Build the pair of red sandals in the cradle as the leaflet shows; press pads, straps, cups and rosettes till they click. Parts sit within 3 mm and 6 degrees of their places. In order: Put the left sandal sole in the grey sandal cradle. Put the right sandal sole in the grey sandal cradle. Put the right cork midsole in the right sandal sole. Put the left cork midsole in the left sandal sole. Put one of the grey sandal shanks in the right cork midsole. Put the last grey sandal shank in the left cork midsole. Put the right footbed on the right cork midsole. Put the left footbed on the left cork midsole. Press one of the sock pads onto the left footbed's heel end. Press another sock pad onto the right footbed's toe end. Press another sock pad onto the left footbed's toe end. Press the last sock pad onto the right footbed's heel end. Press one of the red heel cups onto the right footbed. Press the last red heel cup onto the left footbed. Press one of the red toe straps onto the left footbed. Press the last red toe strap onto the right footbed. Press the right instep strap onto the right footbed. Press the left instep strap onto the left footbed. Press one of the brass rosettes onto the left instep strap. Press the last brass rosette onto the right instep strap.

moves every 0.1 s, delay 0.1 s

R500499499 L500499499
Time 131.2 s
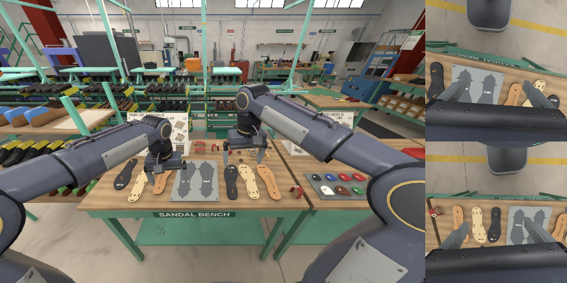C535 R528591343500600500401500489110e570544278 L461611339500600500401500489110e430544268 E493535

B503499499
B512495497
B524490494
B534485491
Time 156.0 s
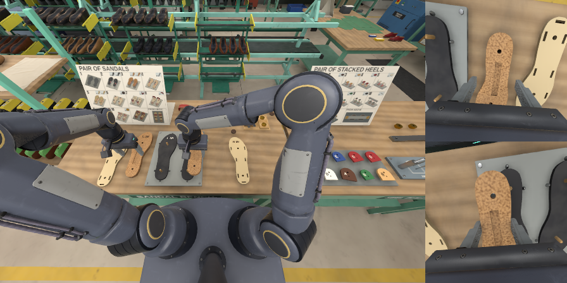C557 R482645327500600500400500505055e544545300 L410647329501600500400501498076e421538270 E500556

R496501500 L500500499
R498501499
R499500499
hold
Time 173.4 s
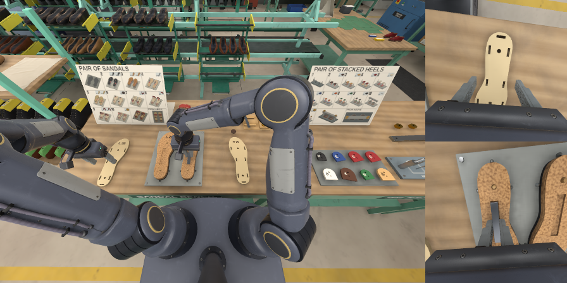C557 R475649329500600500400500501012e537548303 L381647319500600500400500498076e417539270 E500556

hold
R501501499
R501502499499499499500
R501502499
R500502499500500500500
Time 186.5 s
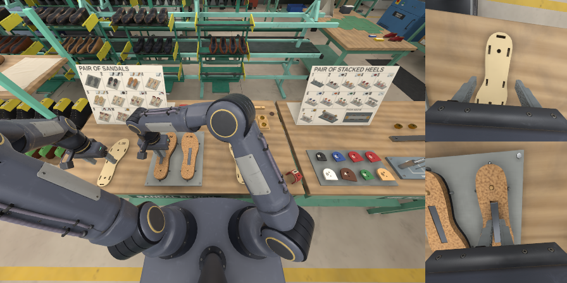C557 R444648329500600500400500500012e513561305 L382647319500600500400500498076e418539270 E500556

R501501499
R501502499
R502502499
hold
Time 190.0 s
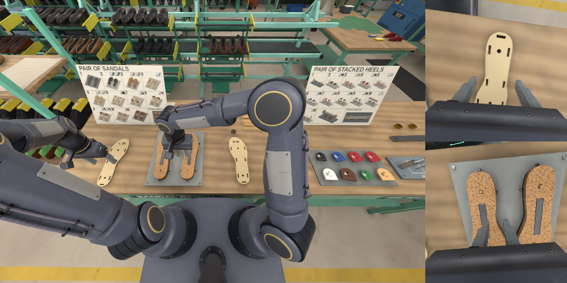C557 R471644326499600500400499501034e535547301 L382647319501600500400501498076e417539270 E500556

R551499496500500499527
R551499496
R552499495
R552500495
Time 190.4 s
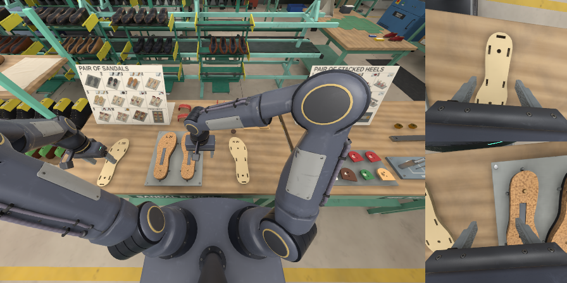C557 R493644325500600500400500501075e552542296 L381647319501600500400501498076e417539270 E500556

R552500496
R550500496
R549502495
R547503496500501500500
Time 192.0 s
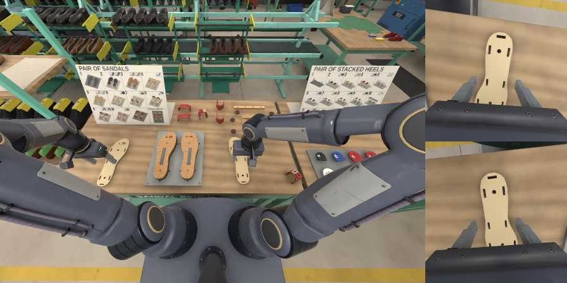C557 R536648321500600500400500502075e575537277 L381647319500600500400500498076e417539270 E500556

R501519498500500499500
R500517499
R500513499500500500500
R501510498
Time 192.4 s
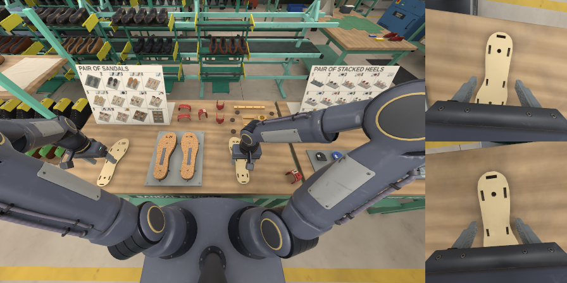C557 R536655321501600500400501502075e573539283 L381647319500600500400500498076e417539270 E500556

R501507499
hold
hold
R501500499500500500460
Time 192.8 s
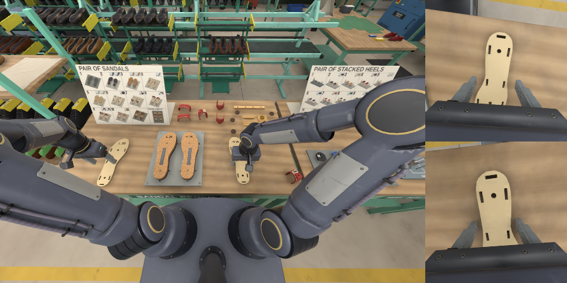C557 R536658321500600500400500502075e573540286 L381647319500600500400500498076e417539270 E500556

R501500499500500500460
R500500499500500500460
R500499499
hold
R501499499500500500460
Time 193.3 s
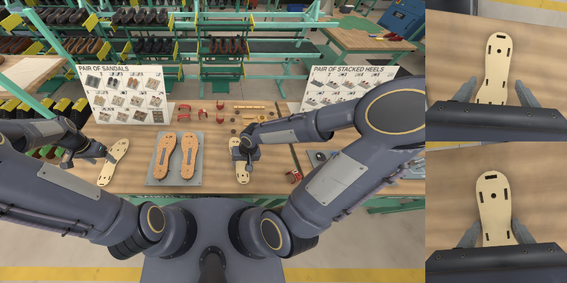C557 R536658321500600500400500502057e572540286 L381647319500600500400500498076e417539270 E500556

R501500499500500500490
R501500499500500500490
R501499499500500500490
R500495499
R500490500
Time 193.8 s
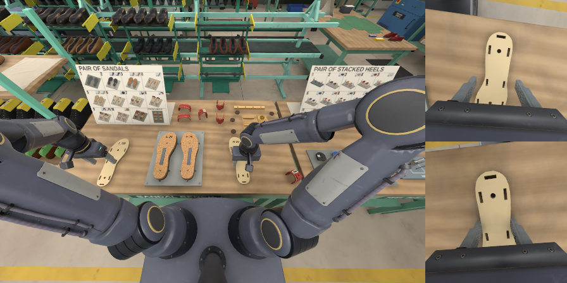C557 R536658321501600499400501502055e573540286 L381647319500600500400500498076e417539270 E500556

R501483499
R501478499
R500481499
R500488499
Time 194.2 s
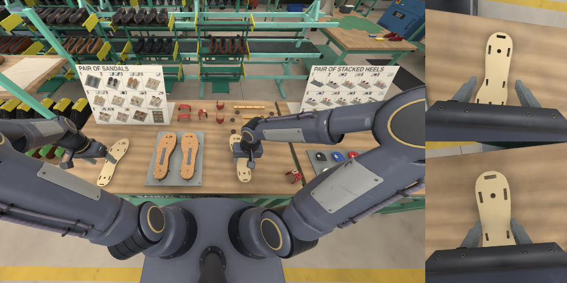C557 R536650321500600500400500502055e574538280 L381647319500600500400500498076e417539270 E500556

R501494500
hold
hold
hold
R496497499 L500502499
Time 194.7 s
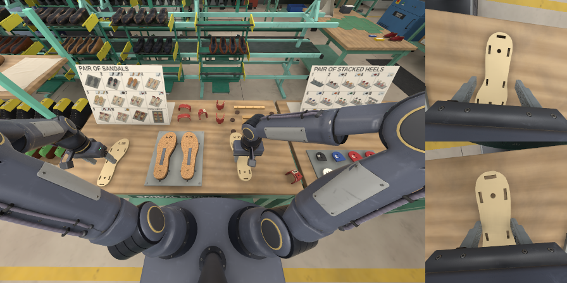C557 R536648321501600499400501502055e575537278 L381647319500600500400500498076e417539270 E500556

R489494500 L500507499
R478492501 L500514499501501501500
R468491503501501501500 L500518499
R460492503 L500517499
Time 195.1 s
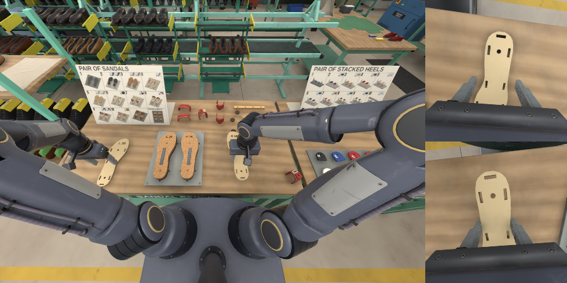C557 R531646322501600499400501502055e573537279 L381651320500600500400500498076e416540272 E500556

R454494504500501500500 L500514498
R451495504500501500500 L500509499
R451496504 L501506500500500500460
R452497504e471508523 L501503499500500500460
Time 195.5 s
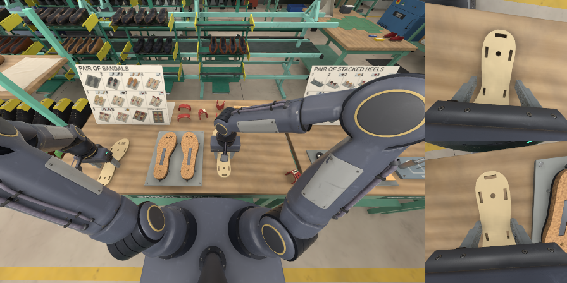C557 R512643324501600500400501503055e563538288 L381657319500600500400500499076e415542276 E500556

R452499504500501501500 L501500499500500500460
R456501503
R461502503501501501500 L501499499500500500460
R470504502 L501499499500500500460
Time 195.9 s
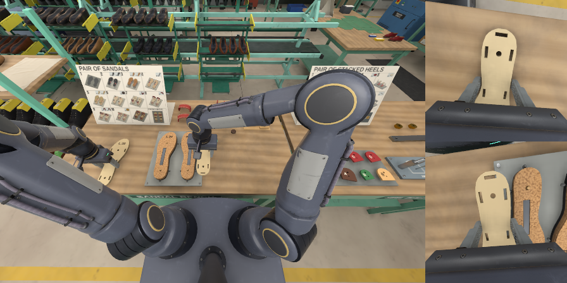C557 R490643326500600499400501505055e550543297 L381659319500600500400500499056e414542277 E500556

R479505501 L501499499500500500490
R488503501 L501499499500500500490
R494502500 L501499499500500500490
R497502500
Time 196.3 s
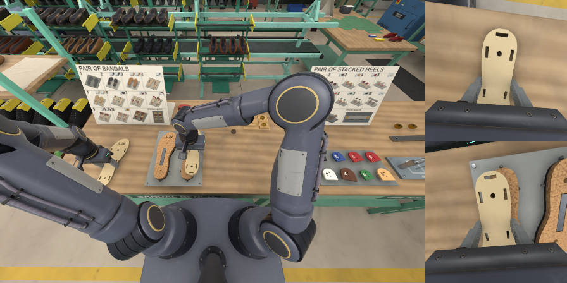C557 R480645327500600500400500505055e541545300 L381659319500600500400500499055e415542277 E500556

R498501500 L501498499
L501494499
L501489499
L501482499
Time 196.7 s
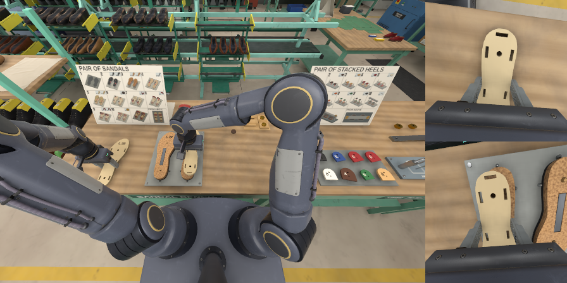C557 R479646327500600500400500505055e540546301 L381658319500600500400500499055e415542276 E500556

L500478500
L501481499
L501487499
L501493499
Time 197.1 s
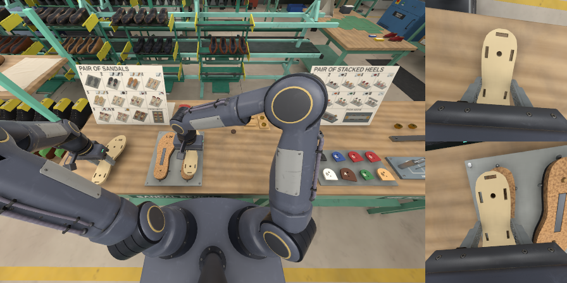C557 R479646327500600500400500505055e540546301 L381650319500600500400500499055e417540271 E500556

L501497500
hold
hold
hold
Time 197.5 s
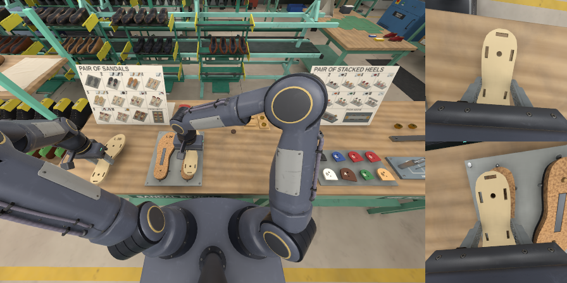C557 R479646327500600500400500505055e540546301 L381648319500600500400500499055e417539271 E500556

R497500497
R494501495
R493503494500500500500
R493505494499501500500
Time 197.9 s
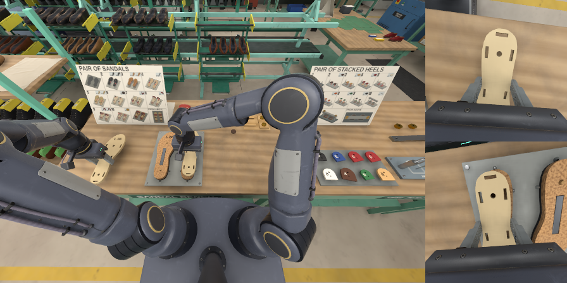C557 R477647326500600500400500505055e539546301 L381648319500600500400500499055e417539271 E500556

R496506496
R499505499500500500500
R501504500
R501503499
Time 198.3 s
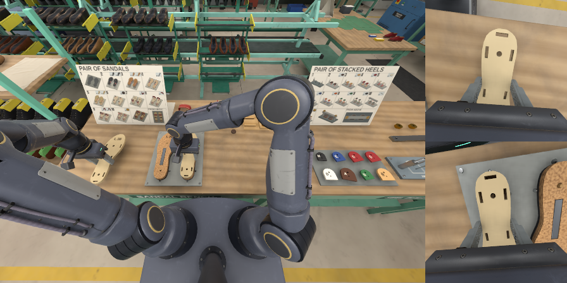C557 R475649325500600499400500506055e536548302 L381648319500600500400500499055e417539271 E500556

R501502499
hold
hold
R501501499500500500521
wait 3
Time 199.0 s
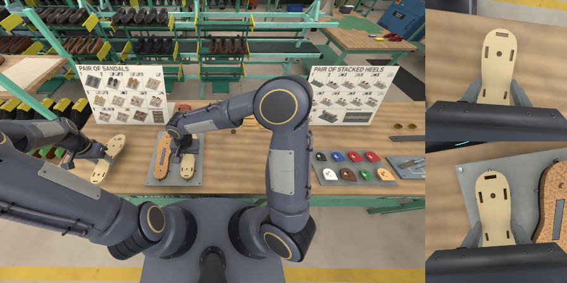C557 R475650325500600499400500506055e536548302 L381648319500600500400500499055e417539271 E500556

hold
hold
hold
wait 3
R501493499 L505496499
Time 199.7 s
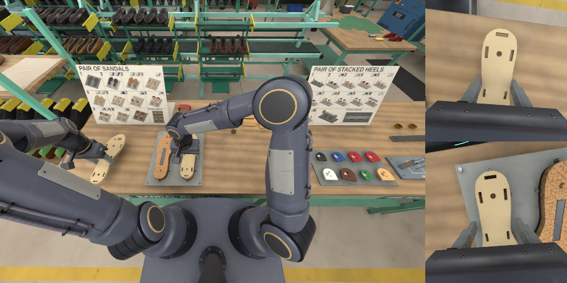C557 R475650325500600499400501506076e535548302 L381648319500600500400500499055e417539271 E500556

R503488500 L512494500
R509485505 L523492502
R516486512 L534491504
R527489520 L543491505
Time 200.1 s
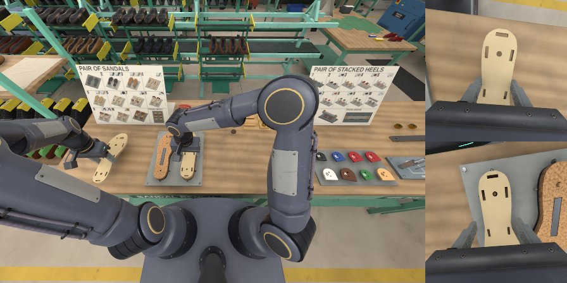C557 R476646326500600500400501506076e538546301 L386647320500600500400500499055e419538268 E500556

R536493527500499500466 L547492506500499500500
R541495531 L551494507
R541497532500499500500e527503506 L550496506
R541498532e526505507 L549497506500499499500
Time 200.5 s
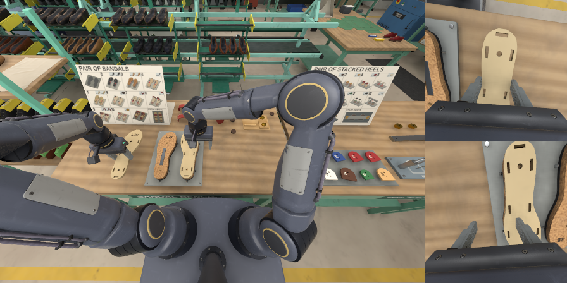C557 R490643338500600499400500505076e548546302 L406644323499600500400499498055e421536263 E500556

R542499532501499500500 L549498506
R542499532501498500500 L547500505
R542500533 L542502504
R540501531500499500500 L532504504
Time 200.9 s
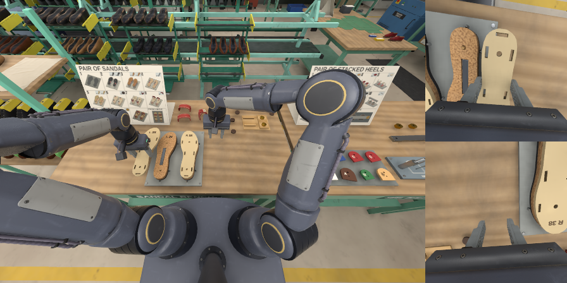C557 R509642352500600500400500503042e559548304 L427643326500600500400500497055e423536264 E500556

R539503530 L524505503
R534504526501499500500 L515504501
R527505521 L508502500
R518504514 L504501499
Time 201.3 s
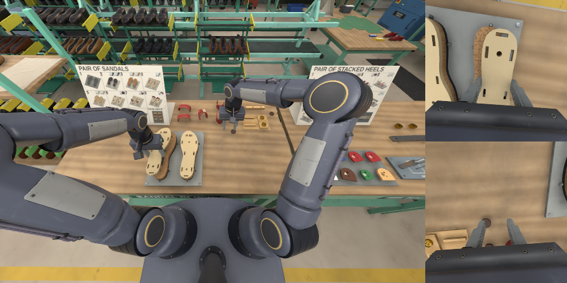C557 R525644365500600500400500501042e565551307 L438645327500600500400500497055e424536268 E500556

R511504508 L503501499
R506503503
R504501501
R501500500
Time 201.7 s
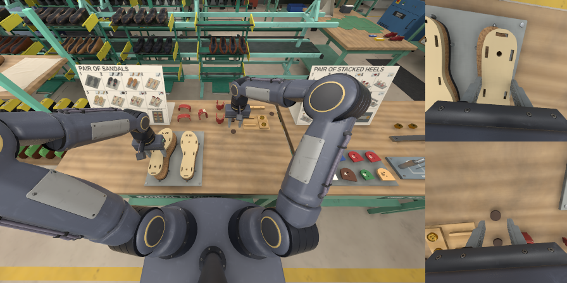C557 R531646370500600500400500501042e567553309 L440646327500600500400500497055e424536269 E500556

hold
hold
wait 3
R500499499 L500500500
hold
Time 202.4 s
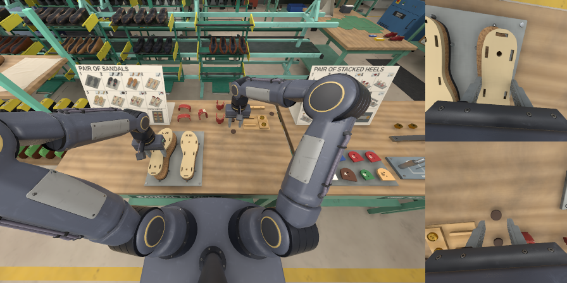C557 R531646370500600500400500501042e567553309 L439646327500600500400500497055e424536269 E500556

L499499499
L500499499501499500500
hold
R500500499 L501499499500500500500
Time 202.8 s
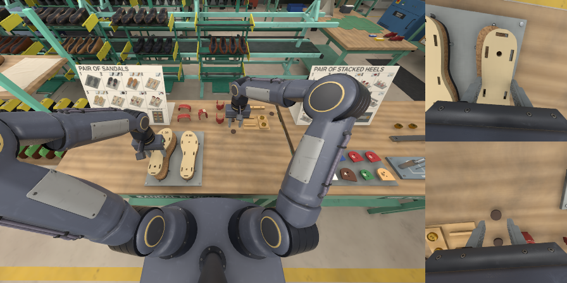C557 R531646370500600500400500501042e567553309 L439646327500600500400500496055e424536269 E500556

R500503499 L504500497
R500507498 L507501496
R501514498 L509503495
R501519498 L509504495
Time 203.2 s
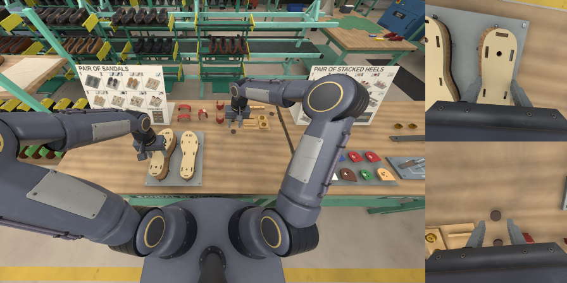C557 R531647370500600500400500501042e567554309 L441647327500600500400500496055e424536270 E500556

R500518499 L505504497
R500513499 L501504499
R500509499 L500505499
R501506499 L500504499
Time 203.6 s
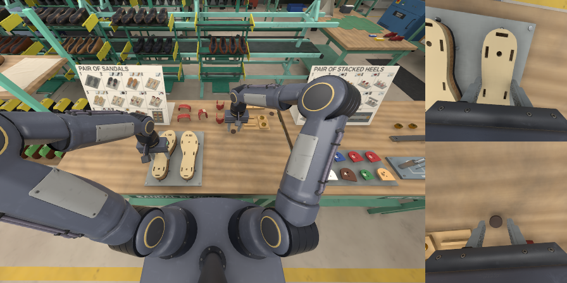C557 R531655370500600500400500501042e566556312 L443649326500600500400500496055e425536271 E500556

R501503499 L500502499
hold
hold
R500499499500500500460
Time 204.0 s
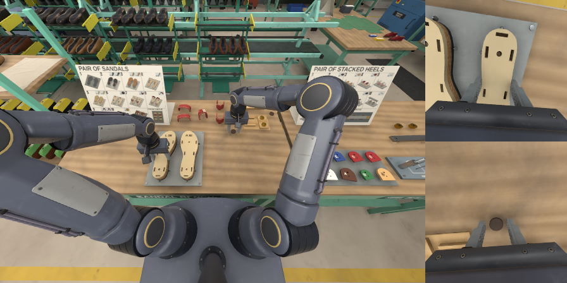C557 R531657370500600500400500501042e566557313 L443650326500600500400500496055e425536272 E500556

R500499499500500500460
R500499499500500500460
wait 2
R500500499500500500472
R500499499
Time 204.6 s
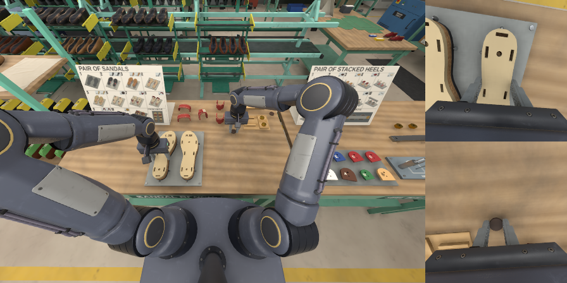C557 R531657370500600500400500501025e566557313 L443650326500600500400500496055e425536272 E500556

R500495499
R500490500
R500482500
R500478499
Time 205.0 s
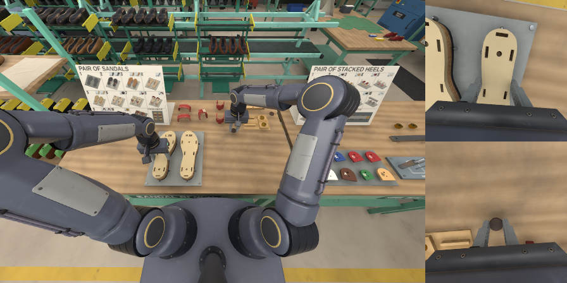C557 R531654370500600500400500501025e566556312 L443650326500600500400500496055e425536272 E500556

R500481498
R501487499
R501494499
R500498499
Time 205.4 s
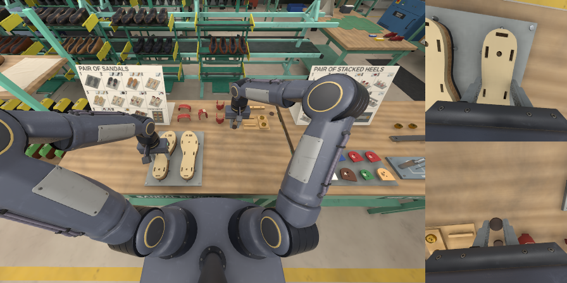C557 R531647370500600500400500501025e567553309 L443650326500600500400500496055e425537272 E500556

hold
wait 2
L500500499500500500520
hold
hold
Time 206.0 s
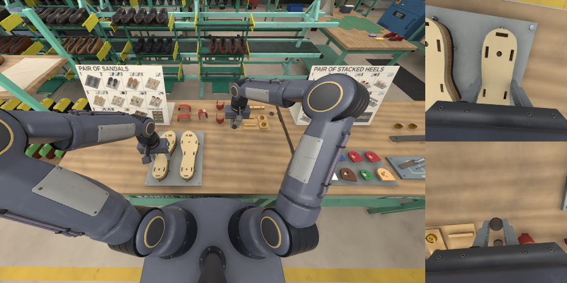C557 R531647370500600500400500501025e567553309 L443650326500600500400500496056e425537272 E500556

hold
hold
L501499499
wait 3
R496498496 L500494499
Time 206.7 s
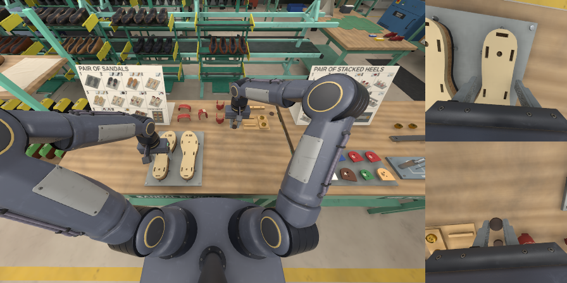C557 R531647370500600500400500501025e567553309 L443650326500600500400500496075e425537272 E500556

R490496492 L499488499
R481494486 L492483500
R472493480 L484481502
R464493475e488494495 L472479504
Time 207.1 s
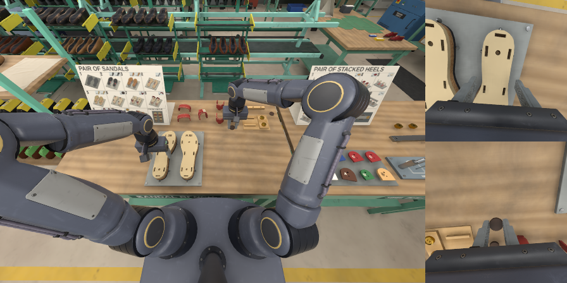C557 R526646367500600500400500501025e565552308 L442646326500600500400500496075e424536268 E500556

R460494472e486494496 L462478506
R459495470e482494496 L457477507
R459495470e480495496 L457477507
R458496470e479497497 L456476507
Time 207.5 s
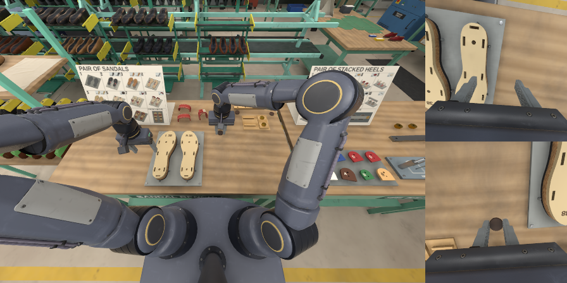C557 R510643355500600500400500501025e559549306 L427636329501600500400501496075e423536262 E500556

R459497471 L456477507
R460498471 L456480507
R458497470 L457483507
R458498470 L463489506
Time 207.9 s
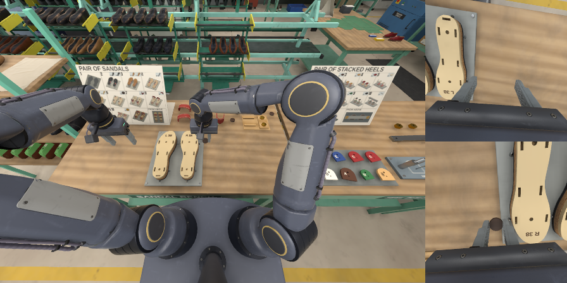C557 R491642343500600500400500501025e549547304 L407627332501600500400501496075e422536262 E500556

R458498470500499500500 L470495505
R461499471 L481501502
R461499471500500501500 L490503501
R460500471 L497502500
